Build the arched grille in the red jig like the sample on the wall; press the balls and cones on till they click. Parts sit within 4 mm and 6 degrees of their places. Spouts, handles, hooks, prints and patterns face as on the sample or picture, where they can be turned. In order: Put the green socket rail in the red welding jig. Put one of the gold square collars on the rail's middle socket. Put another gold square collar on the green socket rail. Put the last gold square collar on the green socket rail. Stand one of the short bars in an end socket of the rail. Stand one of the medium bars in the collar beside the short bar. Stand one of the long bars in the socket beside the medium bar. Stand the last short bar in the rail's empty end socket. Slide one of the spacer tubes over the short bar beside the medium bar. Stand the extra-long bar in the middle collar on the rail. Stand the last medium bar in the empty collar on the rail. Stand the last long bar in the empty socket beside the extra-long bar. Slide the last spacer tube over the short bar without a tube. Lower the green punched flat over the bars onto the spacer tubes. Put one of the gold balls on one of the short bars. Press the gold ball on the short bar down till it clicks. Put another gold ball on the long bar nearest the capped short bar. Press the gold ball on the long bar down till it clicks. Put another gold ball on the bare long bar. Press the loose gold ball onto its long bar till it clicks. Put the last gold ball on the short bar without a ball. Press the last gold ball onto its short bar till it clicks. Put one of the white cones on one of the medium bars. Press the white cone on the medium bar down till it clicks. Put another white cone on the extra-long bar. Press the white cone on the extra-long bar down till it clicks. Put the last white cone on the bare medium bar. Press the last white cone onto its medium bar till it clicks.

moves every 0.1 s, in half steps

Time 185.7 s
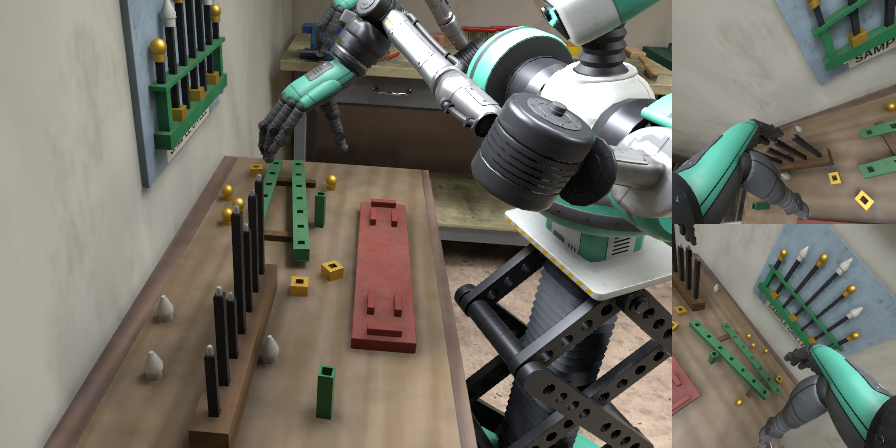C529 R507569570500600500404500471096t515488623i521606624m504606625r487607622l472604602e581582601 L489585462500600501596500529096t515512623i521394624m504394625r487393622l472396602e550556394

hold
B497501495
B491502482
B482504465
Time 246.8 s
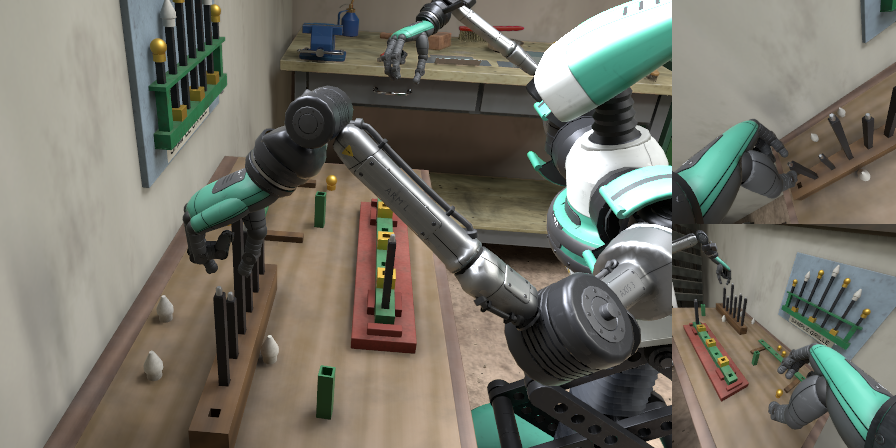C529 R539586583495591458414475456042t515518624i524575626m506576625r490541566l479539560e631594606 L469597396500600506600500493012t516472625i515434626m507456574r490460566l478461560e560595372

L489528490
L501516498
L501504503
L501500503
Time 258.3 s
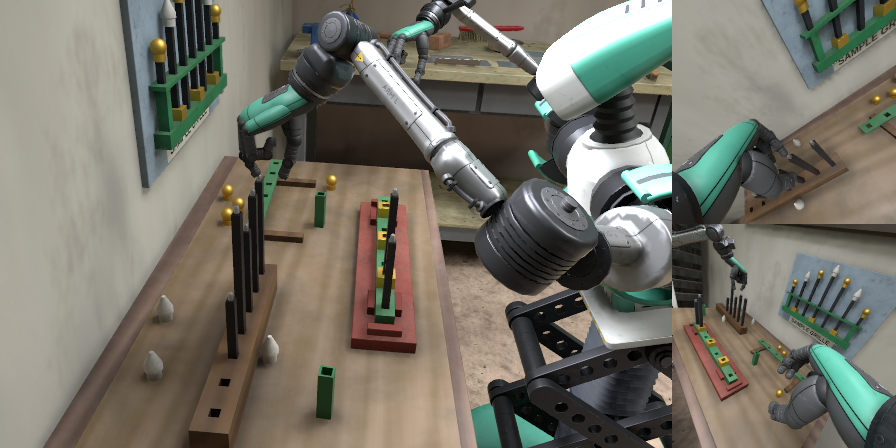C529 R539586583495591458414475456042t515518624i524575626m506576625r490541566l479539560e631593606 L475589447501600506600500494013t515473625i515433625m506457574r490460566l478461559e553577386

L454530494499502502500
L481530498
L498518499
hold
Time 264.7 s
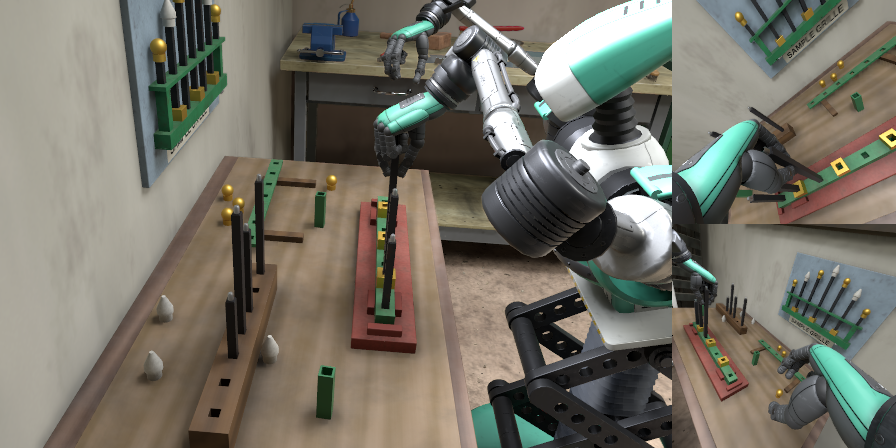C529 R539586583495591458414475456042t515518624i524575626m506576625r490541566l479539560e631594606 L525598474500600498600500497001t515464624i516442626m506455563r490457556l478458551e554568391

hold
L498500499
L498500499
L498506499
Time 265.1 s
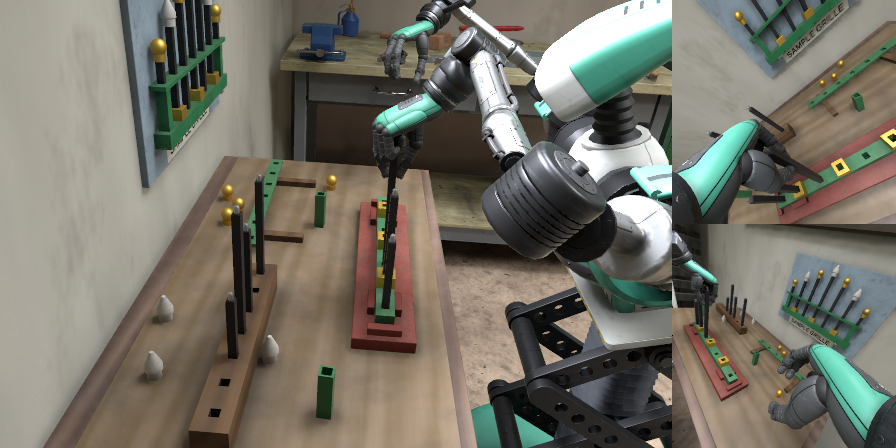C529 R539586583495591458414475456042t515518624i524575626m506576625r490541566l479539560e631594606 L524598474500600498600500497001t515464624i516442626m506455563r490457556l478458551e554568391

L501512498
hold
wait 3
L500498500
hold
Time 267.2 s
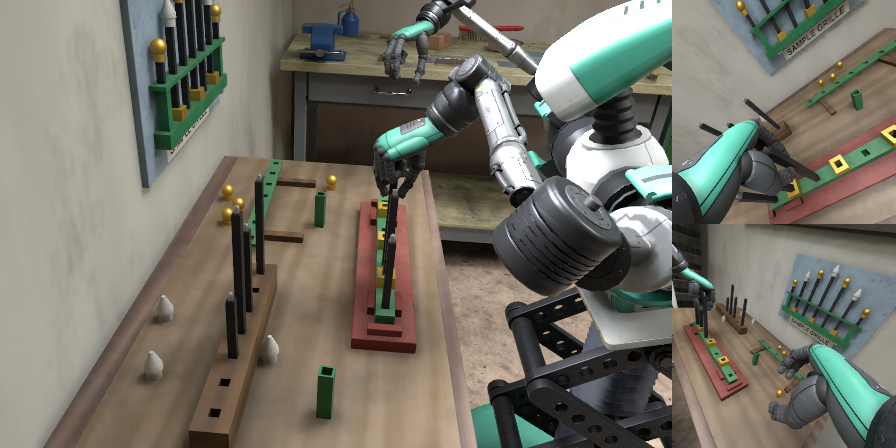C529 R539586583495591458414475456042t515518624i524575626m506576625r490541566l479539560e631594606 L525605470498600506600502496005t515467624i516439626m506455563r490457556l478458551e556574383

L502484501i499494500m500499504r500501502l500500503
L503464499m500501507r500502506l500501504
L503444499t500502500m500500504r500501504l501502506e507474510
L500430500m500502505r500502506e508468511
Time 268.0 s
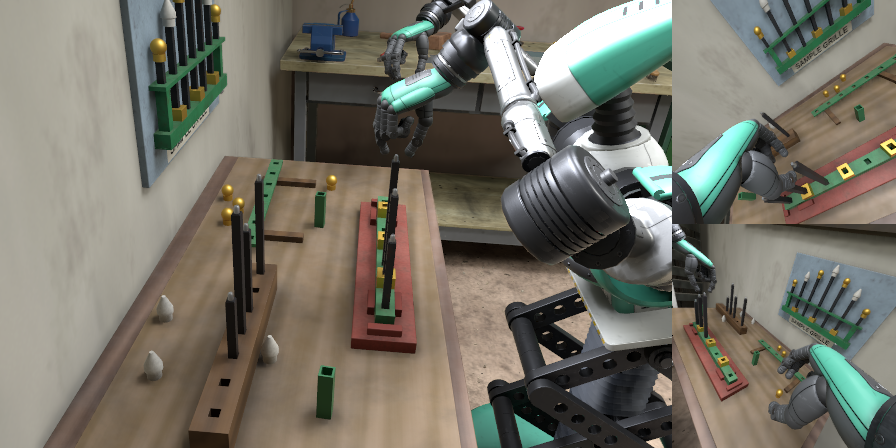C529 R539586583495591458414475456042t515518624i524575626m506576625r490541566l479539560e631594606 L524586469498600506600502496012t515472624i515433626m507457573r490460565l479460559e558567385

L462486434501500498500l500501501
L451504415
L445516406e534538441
L445524404500502500500e538540443
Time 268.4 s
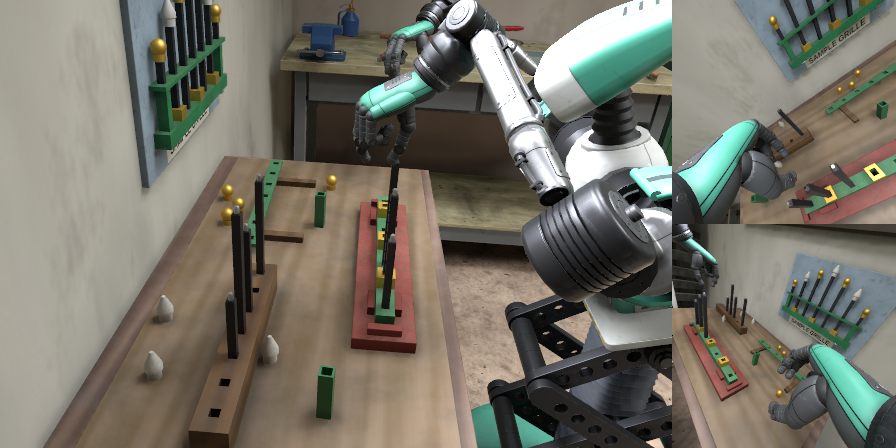C529 R539586583495591458414475456042t515518624i524575626m506576625r490541566l479539560e631594606 L515585454499600506600501496012t515472624i515434626m507457574r490460566l478461560e563573376

L447526405e540538448
L446530407
L443530409498500499500
L440530410
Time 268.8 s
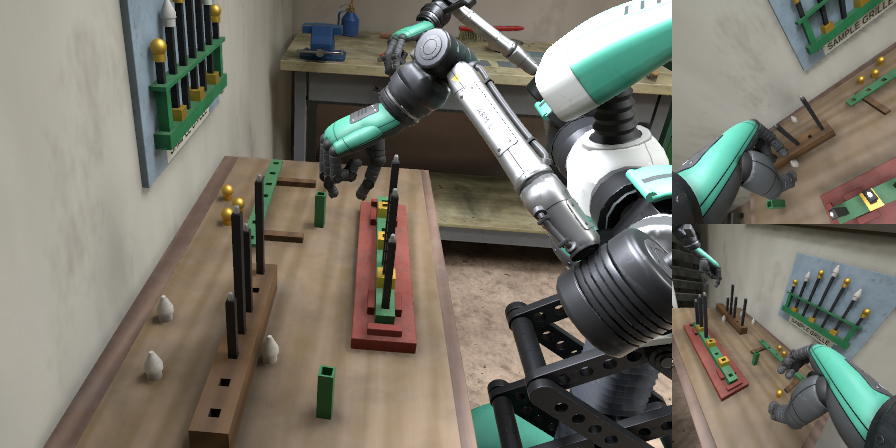C529 R539586583495591458414475456042t515518624i524575626m506576625r490541566l479539560e631594606 L503591435500600506600501495012t515472624i515434626m507457574r490460566l478461560e570581366

L437530413
L433530416
L428530422
L422532431500500500500e492508503
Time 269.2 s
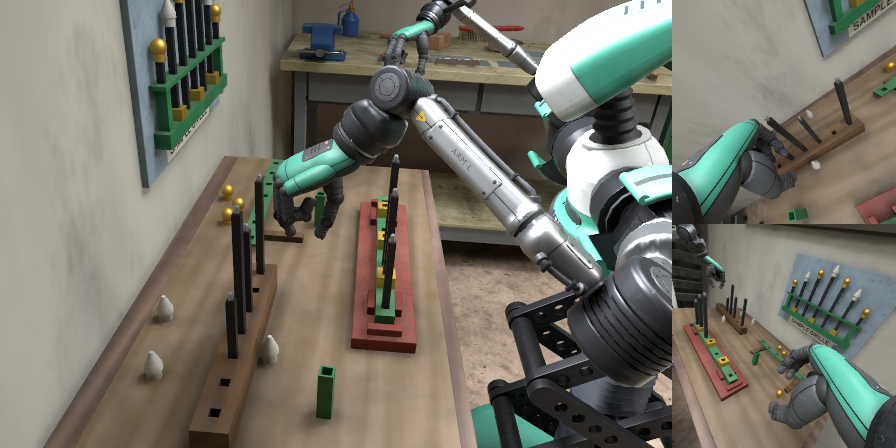C529 R539586583495591458414475456042t515518624i524575626m506576625r490541566l479539560e631594606 L489597418500600506600501494012t515472624i515434626m507457574r490460566l478461560e572586364

L413534446e478504514
L408536460e464500525
L421548474499502502500
L445552485499502502500
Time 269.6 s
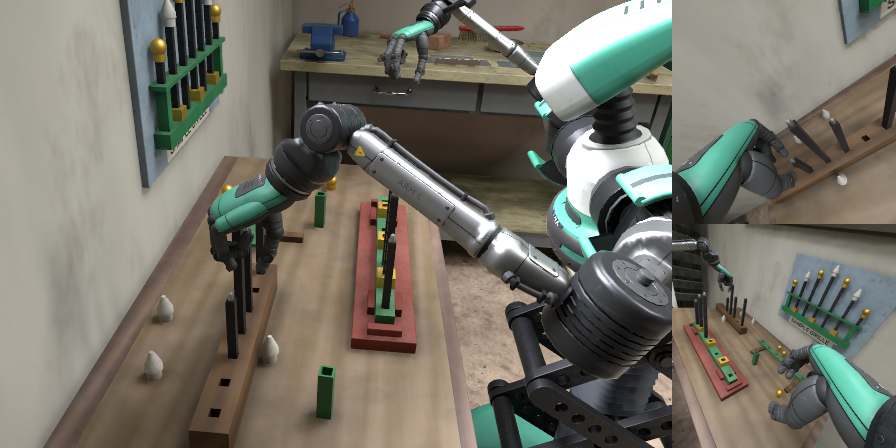C529 R539586583495591458414475456042t515518624i524575626m506576625r490541566l479539560e631594606 L472605409500600506600500494012t515472624i515434626m507457574r490460566l478461560e566587368

L473550492
L492534498
L499516502
L501504503
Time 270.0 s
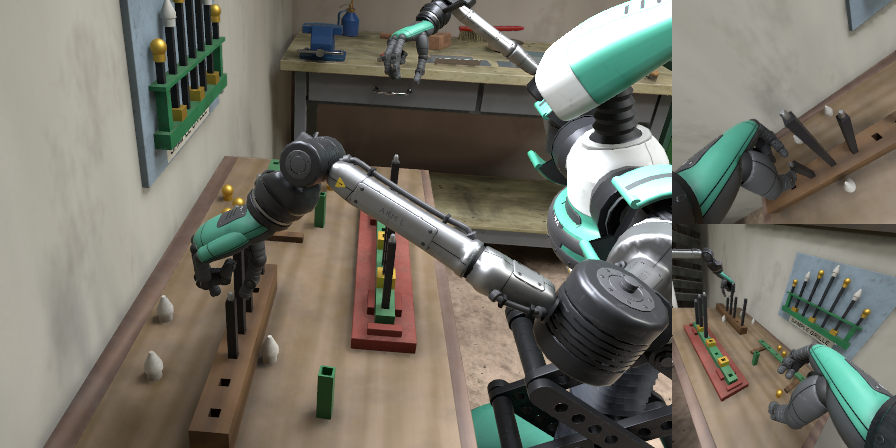C529 R539586583495591458414475456042t515518624i524575626m506576625r490541566l479539560e631594606 L468613407500600506600500493012t515472624i515434626m507457574r490460566l478461560e566589368

hold
hold
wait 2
L502510501
L502524501500498500500
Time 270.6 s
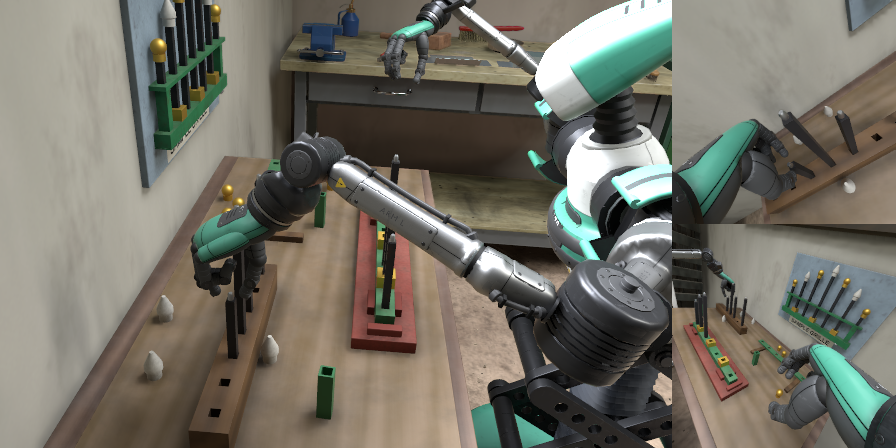C529 R539586583495591458414475456042t515518624i524575626m506576625r490541566l479539560e631594606 L468613408500600506600501493012t515472624i515434626m507457574r490460566l478461560e566590368

L502540501
L500546500
L501554498
L501554498t500498500i500504500
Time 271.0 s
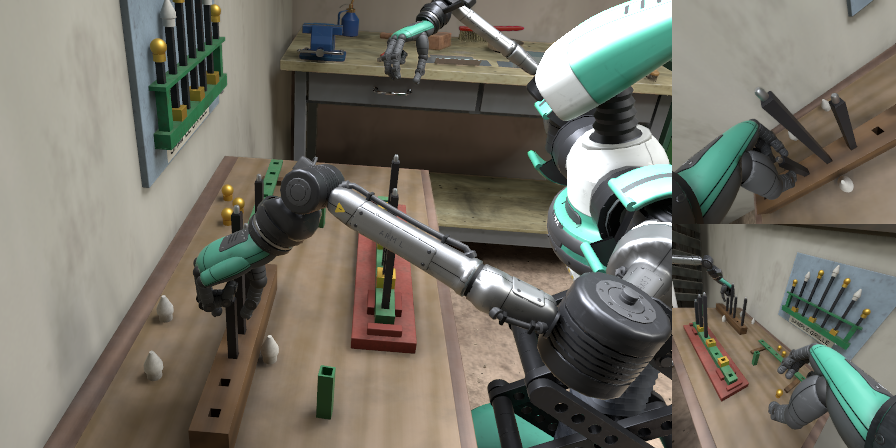C529 R539586583495591458414475456042t515518624i524575626m506576625r490541566l479539560e631594606 L468623408500600505600500494012t515472624i515434626m507457574r490460566l478461560e567593366

L502546501t500496500i500506500
L500532500t500496500i500506500
Lt500496500i501507499
L502504501t500496500i501506500
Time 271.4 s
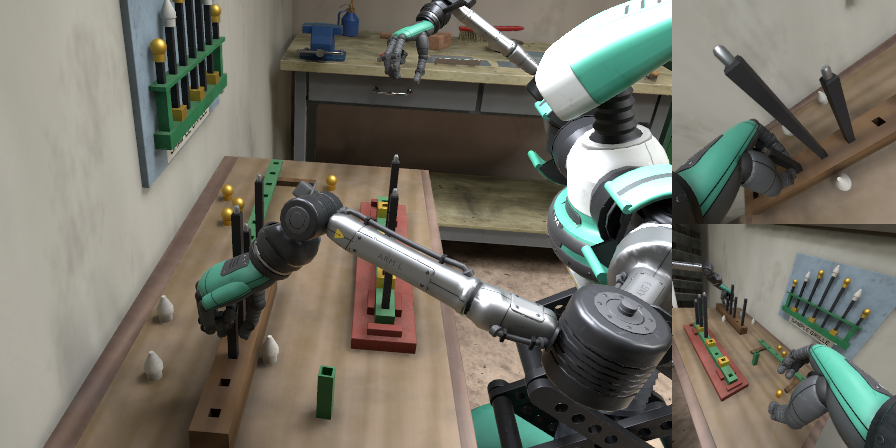C529 R539586583495591458414475456042t515518624i524575626m506576625r490541566l479539560e631594606 L468630408500600506600500494005t515468624i516440626m507457574r490460566l478461560e568595366

L502500501i501506500
Lt500496500i500500499
Lt500499500i500504499
Lt500495498i501509497m500500499r500500499l501500499
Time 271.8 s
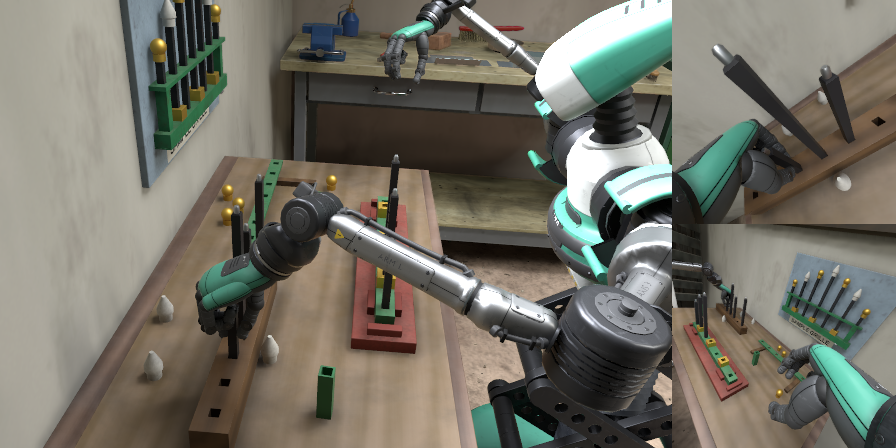C529 R539586583495591458414475456042t515518624i524575626m506576625r490541566l479539560e631594606 L468630408500600506600501494002t515466625i516441626m507457575r490460566l478461560e568595366

Lt501492497i502513496m500500497r500500497l501500497
Lt501491497i502514495
Lm500500497r500500497
Lt501490497i502512496m500500497r500500497l501499497
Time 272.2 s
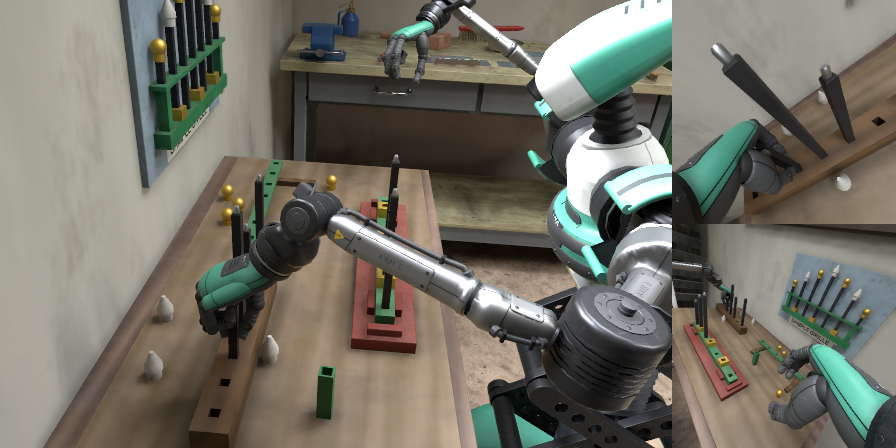C529 R539586583495591458414475456042t515518624i524575626m506576625r490541566l479539560e631594606 L468630408500600506600501494000t515465624i516443626m507457571r490460563l479461557e568595366

L502496501t501491497m500500497
L500482500i502511496m500500497r500500497
L500466500m500500497r500499497l500500498
L500446500m500500497l500500498e496478505
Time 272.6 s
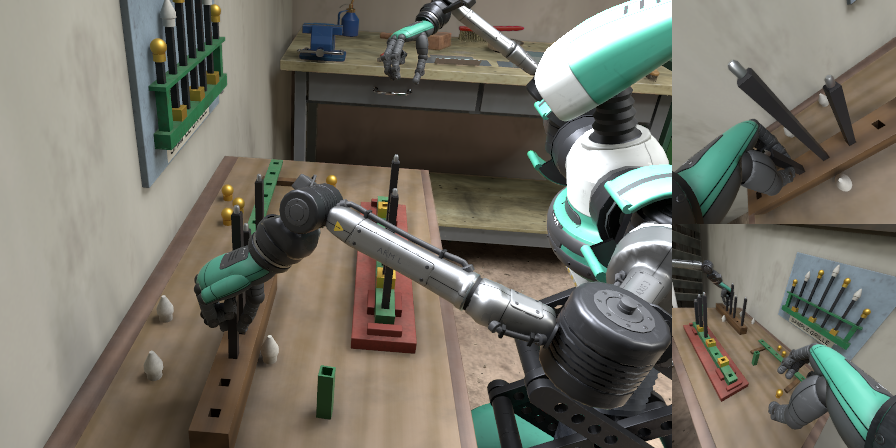C529 R539586583495591458414475456042t515518624i524575626m506576625r490541566l479539560e631594606 L468626408500600506600500494001t515466624i516444626m507457568r490460559l479460553e567595366

L502436501t501491498i502510497m500500497r500499497l500500498
L502428501m500500497l500499498
L503424504i501509497m500500497r500499498
L506412505
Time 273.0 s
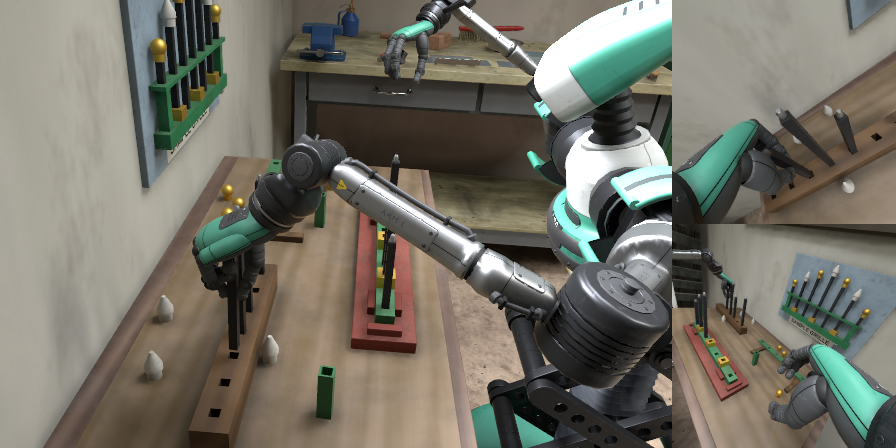C529 R539586583495591458414475456042t515518624i524575626m506576625r490541566l479539560e631594606 L469612408500600506600500494001t515466624i516444626m507456564r490459556l478459551e566590368

L511400510t501491497m500499498r500498499l500499499
L518394519498500499500e485458522
R502500501 L527400528e489458519
L537416539e494462517
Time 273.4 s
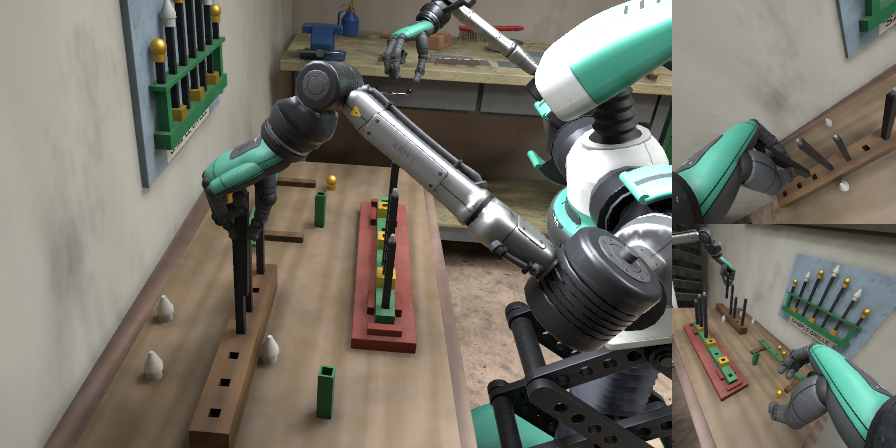C529 R539586583495591458414475456042t515518624i524575626m506576625r490541566l479539560e631594606 L473591412500600505600500494002t515466624i516444626m507455563r490457556l478458550e563582371

L545436550498498499500e499472511
L555458563e505480504
L558472574497500501500
L561490581
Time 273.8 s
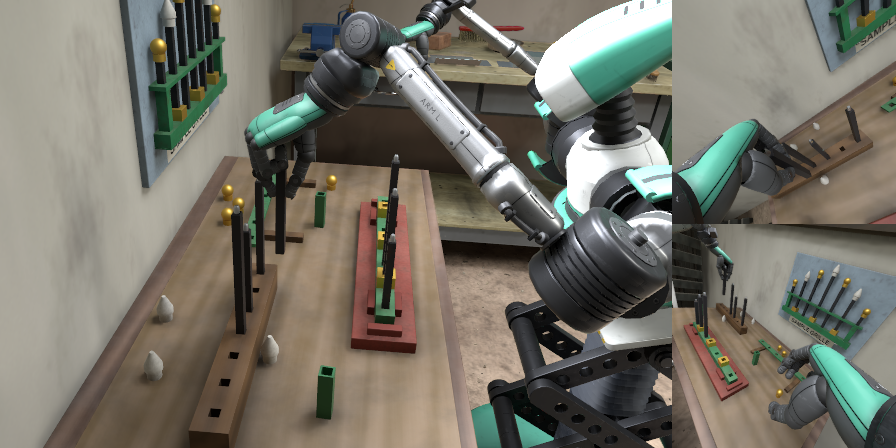C529 R539586583495591458414475456042t515518624i524575626m506576625r490541566l479539560e631594606 L484584425500600503600501495002t515466624i516444626m507455563r490457556l478458550e564578373

L562494590498500499500
L559500596
L555500600e482478529
L549500602498500499500e478472538
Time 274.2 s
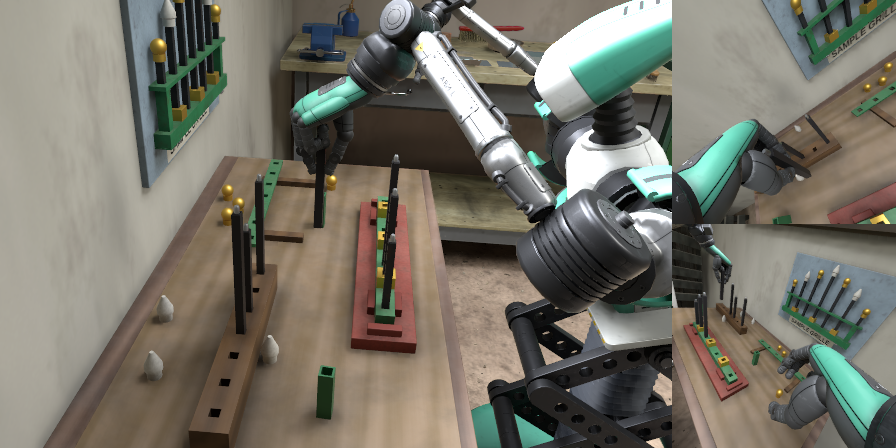C529 R539586583495591458414475456042t515518624i524575626m506576625r490541566l479539560e631594606 L496584445500600503600500495002t515466624i516444626m507455563r490457556l478458550e561575377

L547500603e474472545
L544504604e471474553
L543510606500500500500e471476557
L541512607
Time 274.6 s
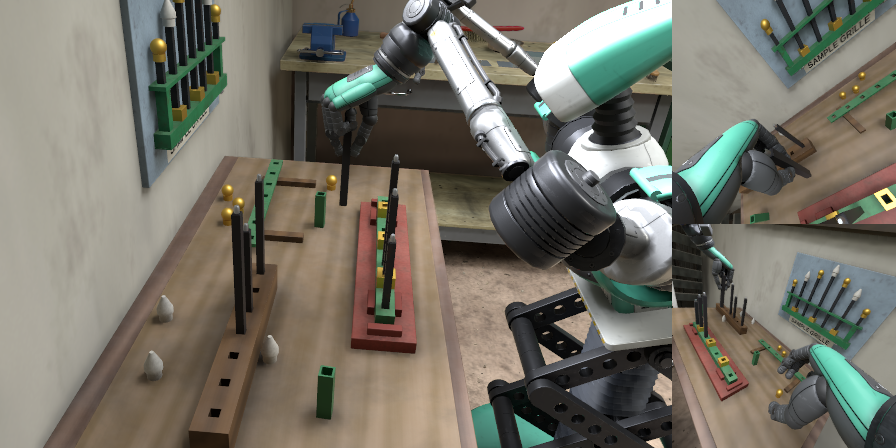C529 R539586583495591458414475456042t515518624i524575626m506576625r490541566l479539560e631594606 L505586466500600501600500495002t515466624i516444626m507455563r490457556l478458550e556569387

L539514606498498499500
L537516605
L537518605
L537520605e483480585
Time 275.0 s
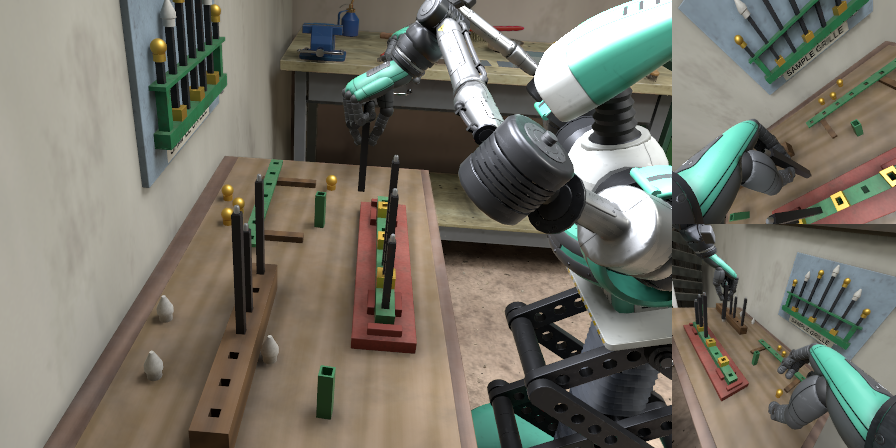C529 R539586583495591458414475456042t515518624i524575626m506576625r490541566l479539560e631594606 L513589488501600500600499496002t515466624i516444626m507455563r490457556l478458550e550566403

L535522605500500500500e489480585
L535520605499500502500
L535524605
L533524604500500500500
